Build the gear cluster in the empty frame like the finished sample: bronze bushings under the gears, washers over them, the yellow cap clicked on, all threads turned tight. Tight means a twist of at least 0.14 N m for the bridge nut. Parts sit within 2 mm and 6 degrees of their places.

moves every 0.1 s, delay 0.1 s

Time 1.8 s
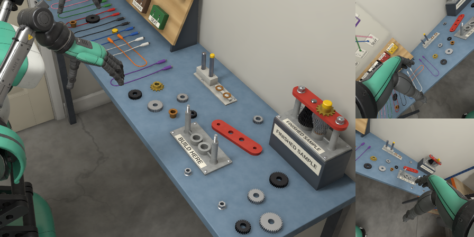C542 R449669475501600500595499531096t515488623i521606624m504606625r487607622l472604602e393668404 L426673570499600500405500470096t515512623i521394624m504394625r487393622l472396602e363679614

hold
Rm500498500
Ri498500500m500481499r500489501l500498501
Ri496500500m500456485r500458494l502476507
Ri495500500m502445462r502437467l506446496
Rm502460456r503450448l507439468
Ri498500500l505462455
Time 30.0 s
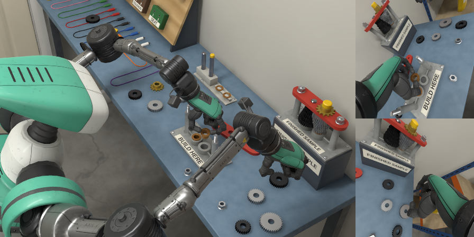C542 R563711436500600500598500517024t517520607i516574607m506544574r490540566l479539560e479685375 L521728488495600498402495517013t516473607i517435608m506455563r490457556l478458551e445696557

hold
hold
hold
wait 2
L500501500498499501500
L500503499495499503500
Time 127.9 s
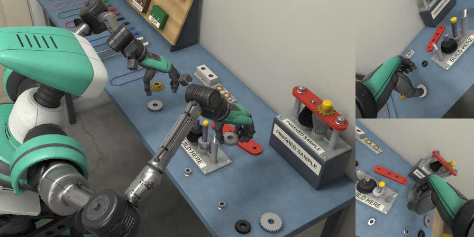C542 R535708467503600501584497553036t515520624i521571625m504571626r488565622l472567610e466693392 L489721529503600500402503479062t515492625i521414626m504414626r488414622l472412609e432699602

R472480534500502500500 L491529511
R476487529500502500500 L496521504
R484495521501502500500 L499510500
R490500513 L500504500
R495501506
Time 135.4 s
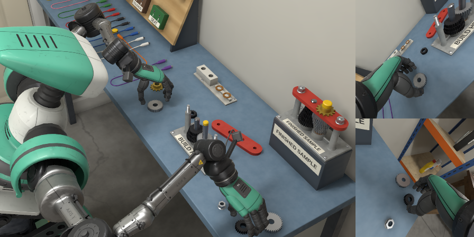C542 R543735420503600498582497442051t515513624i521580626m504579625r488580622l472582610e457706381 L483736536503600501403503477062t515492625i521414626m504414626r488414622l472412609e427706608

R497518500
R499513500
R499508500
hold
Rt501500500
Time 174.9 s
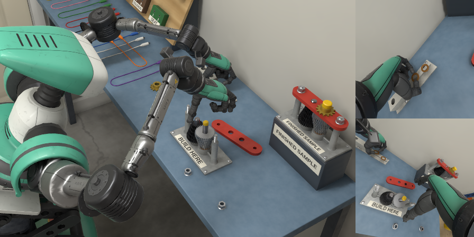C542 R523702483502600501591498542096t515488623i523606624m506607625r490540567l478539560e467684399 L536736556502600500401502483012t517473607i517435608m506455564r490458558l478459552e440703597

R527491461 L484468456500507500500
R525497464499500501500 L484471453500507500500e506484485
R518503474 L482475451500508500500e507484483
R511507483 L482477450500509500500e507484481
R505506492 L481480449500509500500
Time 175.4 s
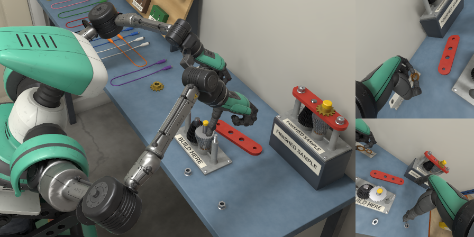C542 R534699467500600501591500543096t515488623i523606624m506607625r490540566l478539560e466688395 L529723535502600500400502494012t517473607i517435608m506455564r490458558l478459552e442696590

L481483449500508501500
L481484448499508500500
L482486449499508500500
L483490453500508500500e507491477
L485494460500507500500e506491478
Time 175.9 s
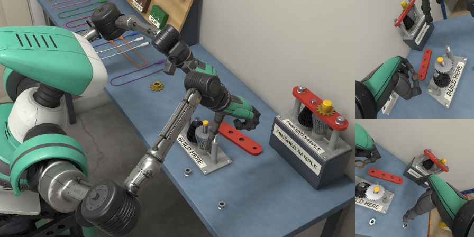C542 R535701465501600500591499543096t515488623i523606624m506607625r490540566l478539560e466690394 L519714507502600500401502510012t517473607i517435608m506455564r490458558l478459552e447690579

L490499472500505500500e504496486
L494503483499503500500e503499492
L497503492
hold
hold
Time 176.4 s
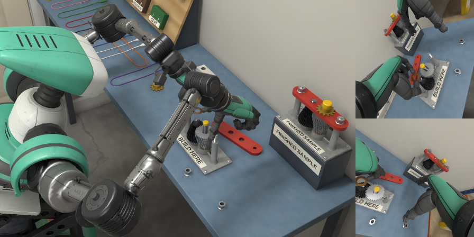C542 R535701465501600500591499543096t515488623i523606624m506607625r490540566l478539560e466690394 L515714496502600500401502517012t517473607i517435608m506455564r490458558l478459552e449688572

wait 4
L500501500
L500503500
L500505500
L500506501
L500506501
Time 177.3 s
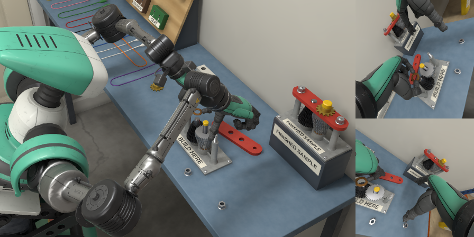C542 R535701465501600500591499542096t515488623i523606624m506607625r490540566l478539560e466690394 L515715496502600499401502516012t517473607i517435608m506455564r490458558l478459552e449688573

L500505500
L500505500
L500506500
L499506500
L499506500
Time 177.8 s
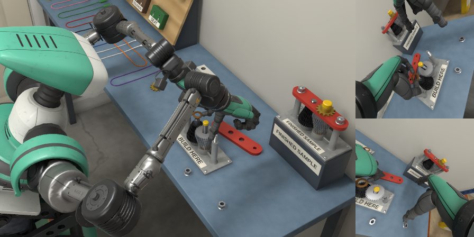C542 R535701465501600500591499542096t515488623i523606624m506607625r490540566l478539560e466690394 L515718496502600499401502517012t517473607i517435608m506455564r490458558l478459552e449690573

L499505500
L500505500
L500505500
L500506500
L500506500
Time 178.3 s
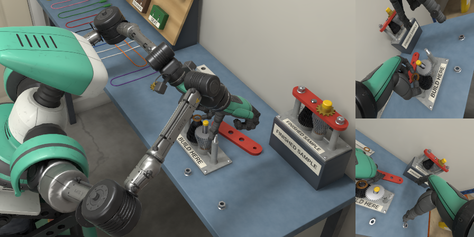C542 R535701465501600500591499542096t515488623i523606624m506607625r490540566l478539560e466690394 L515721496502600499401502517012t517473607i517435608m506455564r490458558l478459552e449691574

L500506500
L499506500
L499506500
L500504500500501500500
hold
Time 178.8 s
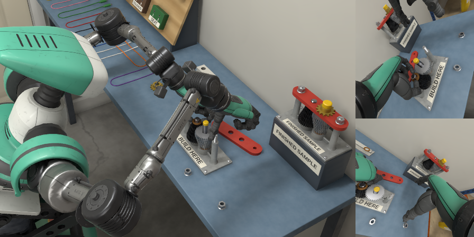C542 R535701465501600500591499542096t515488623i523606624m506607625r490540566l478539560e466690394 L515725496502600500401502517012t517473607i517435608m506455564r490458558l478459552e450692575

hold
Lt499497498i501505497r500499500
Lt499498499i500502499
Lt500501500i500500501r500501500
Li500499500r500501500
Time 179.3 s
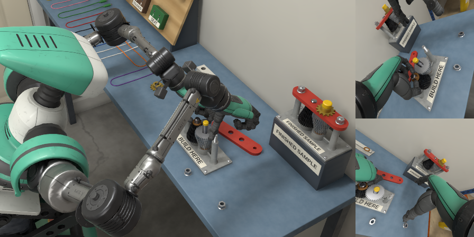C542 R535701465501600500591499542096t515488623i523606624m506607625r490540566l478539560e466690394 L515725496502600499402502517012t517473607i517435608m506455564r490458558l478459552e450693575

Lt500502500i500498500
Lt499505500i499494499m500501503r500500502l500501502
Lt499506500i499492500m500500506r500502503
Li499494499m500501507r500501506l501501505
Lm500500506l501501504
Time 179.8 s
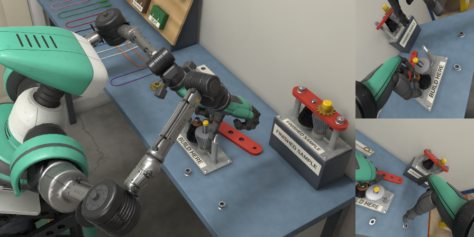C542 R535701465501600500591499542096t515488623i523606624m506607625r490540566l478539560e466690394 L515725496502600500402502517020t516478607i517429608m506456567r490459559l478460554e450693575

Lm500500504l500500503
Lr500500502l500500502
L499491500r500500502l500500502
L499477500m500500501
L504469509500498500500e496486495
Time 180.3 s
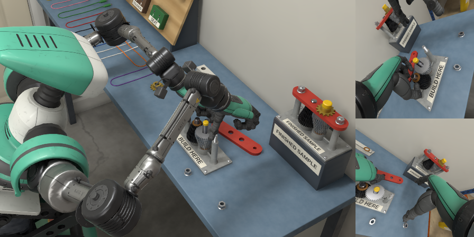C542 R535701465501600500591499542096t515488623i523606624m506607625r490540566l478539560e466690394 L515724496502600500402502517023t516480607i516426607m506456574r490460565l478460559e450693575

L512471523501495500500e493488502
L520482538500492500500e493494509
L524496546500491500500
L526509550500490500500
L526514550500490500500
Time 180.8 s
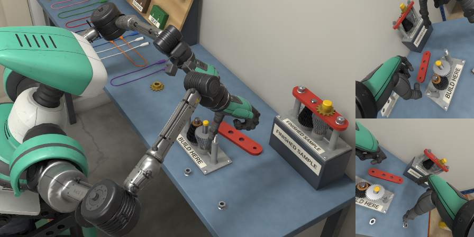C542 R535701465500600500591499542096t515488623i523606624m506607625r490540566l478539560e466690394 L522714509502600500400502508023t516480607i516426607m506456574r490460566l478461559e447689577

L524518548500491500500
L524520547500491500500
L523524546501491500500e497512513
L523527545501491499500e497511512
L520529538500492499500
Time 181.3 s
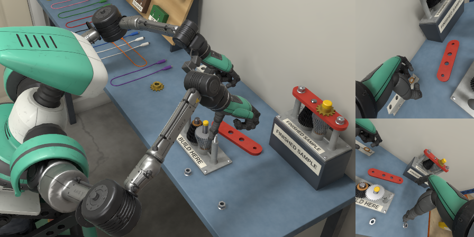C542 R535701465501600500591499542096t515488623i523606624m506607625r490540566l478539560e466690394 L535723534501600500400501492023t516480607i516426607m506456574r490460566l478461559e446696585

L516530532500493500500
L511526521500496500500
L506520512
L502512504500499499500
hold
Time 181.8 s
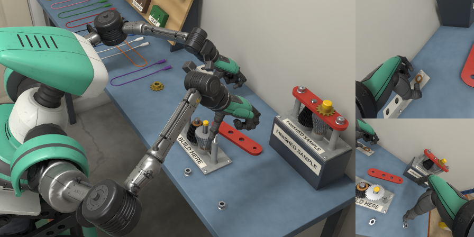C542 R535701465501600500591499542096t515488623i523606624m506607625r490540566l478539560e466690394 L542737548501600500402501482023t516480607i516426607m506456574r490460566l478461559e446702589

hold
hold
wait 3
L499505500
L499511500
L499513501
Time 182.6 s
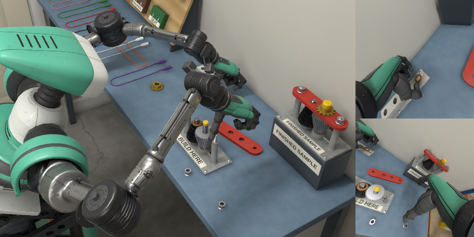C542 R535701465501600500591499543096t515488623i523606624m506607625r490540566l478539560e466690394 L542738548502600500402502482023t516480607i516426607m506456574r490460566l478461559e446703589

L500510500
L500505500
hold
hold
Lt501497499i501503500
Lt501491499i501508500
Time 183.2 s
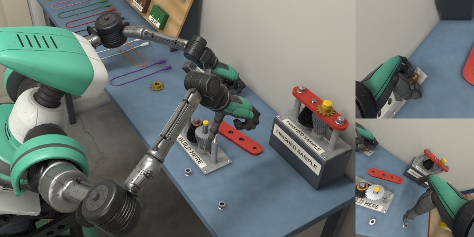C542 R535701465501600500591499542096t515488623i523606624m506607625r490540566l478539560e466690394 L542743548502600500402502482023t516480607i516426607m506456574r490460566l478461559e446705590

Lt501494500i500501500
Lt500497499i500502499m500500498r500500499l501500499
Lt500501500i500504500m500501500r500500501l501500500
Lt501500500i500504500
Lt500498501i500504501m500500501r500500501
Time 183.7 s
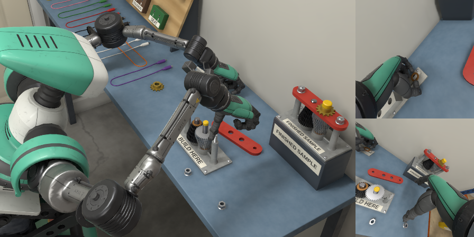C542 R535701465501600500591499542096t515488623i523606624m506607625r490540566l478539560e466690394 L542743548502600500402502482014t517473606i517432607m506456573r490460565l479461559e446705590

Lt500496500i500504500
hold
Lt500500499i500502499r500500499
Lt500497498i501504498m500500497r500500497l500500498
hold
Lt501496498i501504498m500500497r500500497l500500497
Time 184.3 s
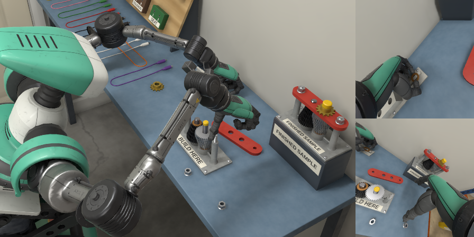C542 R535701465501600500591499542096t515488623i523606624m506607625r490540566l478539560e466690394 L542743548502600500402502482012t517473607i517435608m506456573r490460565l479461559e446705590

Lm500500497r500500497
Lm500500497r500500497l500500498
Lm500500497r500500497l500499498
hold
Lt499496499m500500497r500499498l500499498
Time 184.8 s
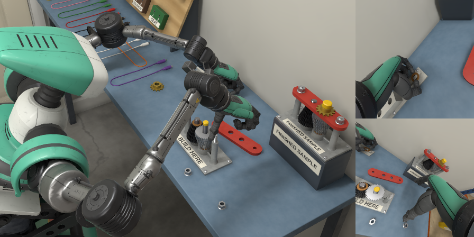C542 R535701465501600500591499542096t515488623i523606624m506607625r490540566l478539560e466690394 L542743548502600500402502482012t518472606i518435608m506456568r490460560l479460555e446705590

L499493498
L498480495500501500500e500488495
L494467485500504500500i500505498m500499499r500499499l500500499
L489460473501507500500
L486462462500509500500
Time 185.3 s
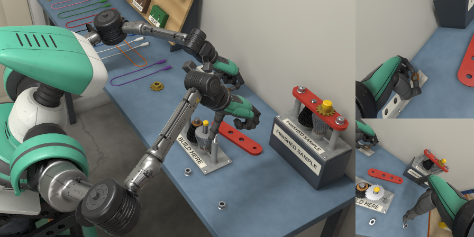C542 R535701465501600500591499543096t515488623i523606624m506607625r490540566l478539560e466689394 L541736546502600500401502484012t517472607i518435608m506456565r490459559l478459553e446701589

L485465456500511500500i501505498r500499499
L483470453500512500500
Re500501500 L482472451500512500500e504484481
L481475450500512500500
L482477449500513500500
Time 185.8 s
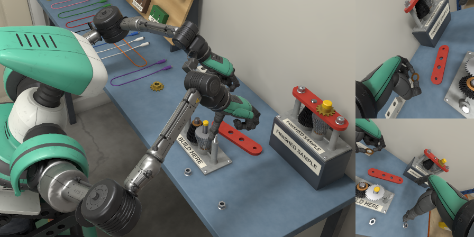C542 R535701465501600500591499542096t515488623i523606624m506607625r490540566l478539560e466689394 L533718522502600500400502504012t517472607i518435608m506455565r490458557l478459552e448694581

L481479448500513500500
L481481448500513501500
L481484450500512500500e504489474
L484488455499511500500
L487494464499509500500
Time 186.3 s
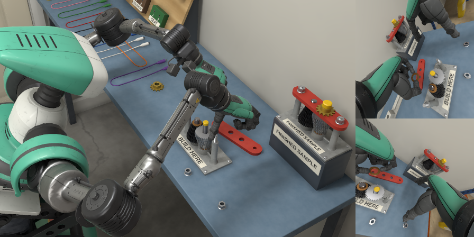C542 R535701465501600500591499542096t515488623i523606624m506607625r490540566l478539560e466690394 L524708496502600500404502526012t517472607i518435608m506455565r490458557l478459552e451689568

L491500476499506500500
L495503487500503500500
hold
hold
hold
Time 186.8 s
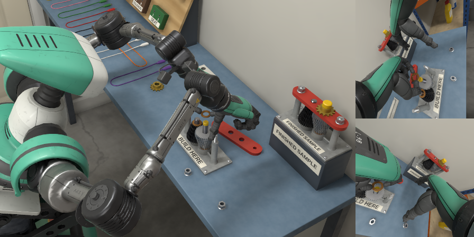C542 R535701465501600500591499543096t515488623i523606624m506607625r490540566l478539560e466690394 L520708487502600500406502534012t517472607i518435608m506455565r490458557l478459552e452688562

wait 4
L500501500
L500503500
L500505500
L500506500
L500506500
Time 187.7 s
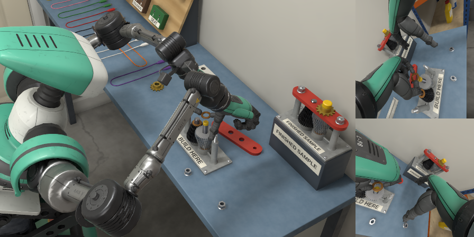C542 R535701465501600500591499542096t515488623i523606624m506607625r490540566l478539560e466689394 L521710487502600500406502533012t517472607i518435608m506455565r490458557l478459552e452688563

L499506500
L499506500499501500500
L500506500
L500505501
L500505500
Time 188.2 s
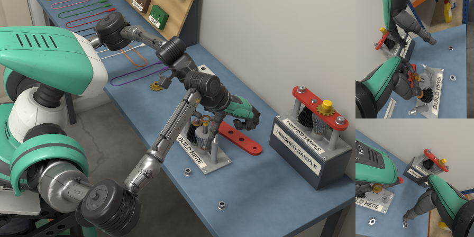C542 R535701465501600500591499542096t515488623i523606624m506607625r490540566l478539560e466690394 L521713487502600499406502534012t517472607i518435608m506455565r490458557l478459552e452690564

L500506500
L500506500
L500506500t501496498i500504499
L499505500
L499505500
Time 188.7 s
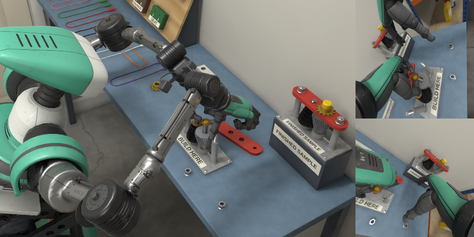C542 R535701465501600500591499542096t515488623i523606624m506607625r490540566l478539560e466689394 L521716487502600499406502534012t518472607i517435608m506455565r490458557l478459552e453692565

L499505500
L500506500
L500506500
L500506500e500499500
L499506500
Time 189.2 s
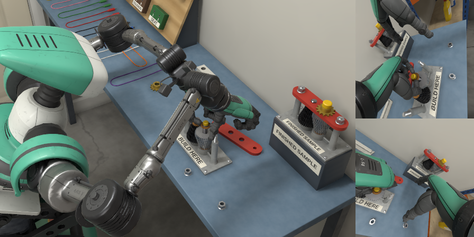C542 R535701465501600500591499542096t515488623i523606624m506607625r490540566l478539560e466689394 L521719487502600499406502534012t518472607i517435608m506455565r490458557l478459552e453693566

L499504500
hold
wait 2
Rt500505501i500495501m500494500 Lt500498499i500503499
Rt500511501i500489501m500489500 Lt501500500i500501500
Rt500511501i500488501m500488500 Lt500501500i500499500
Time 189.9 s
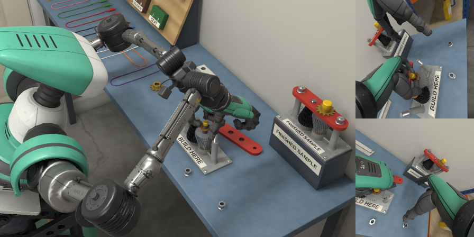C542 R535701465501600500591499542096t515489623i523604625m506605625r490540566l478539560e466689394 L521721487502600499406502534012t518472607i517435608m506455565r490458557l478459552e453693567

Rt500513500i501489500m500488500 Lt500502500i500498500
Rt500512500i500489500m500488500 Lt499503500i499497500
Rt500502500i500499500m500499500 Lt499508501i499492499m500501504r500502503l501501502
Rt500508500i500496500m500496500r500500498l501500499 Lt498506500m500500506r500503504l501502503
Rt500504500i500496500m500496500r500499500l501500500 Lm500500506r500501506l500501505
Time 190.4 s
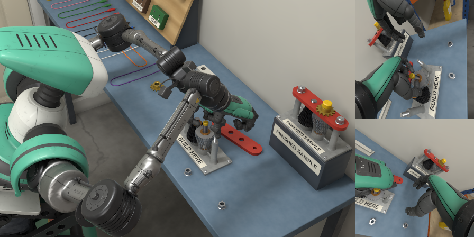C542 R535701465501600500591499542066t515507624i523587626m506588625r490540566l478539560e466689394 L521721487502600499406502534018t518476607i517431608m506456566r490458558l478460553e453693567

Rt500504500i500496500m500495500r500500501 Li500499500m500500505
Rt500502500i500499500m500499500r500500501 Lr500499503l500500503
R502500508500499500500t500508500i500497500m500497500r500501498l500500499 L500493500r500500502
R506502521500498500500t500501500i500499500m500498500r500500499l500500499 L500480500m500500503r500500502l501500502
R510507535500494500500t500498500m500499500l500500501 L496472508500498500500m500500502
